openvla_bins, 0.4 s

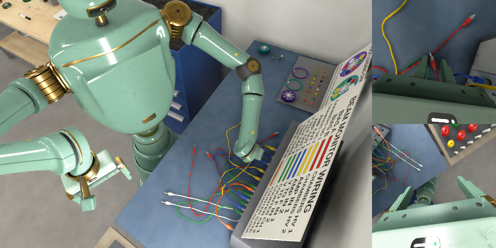R -205 165 630, 11 56 82, -83 51 -23, 110. L 282 117 1062, 32 13 94, 88 32 -34, 32. Base. Camera 993, -11 -56 -82

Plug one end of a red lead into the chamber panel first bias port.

128 128 128 128 128 128 255 128 127 128 128 128 128 0 128 128 128
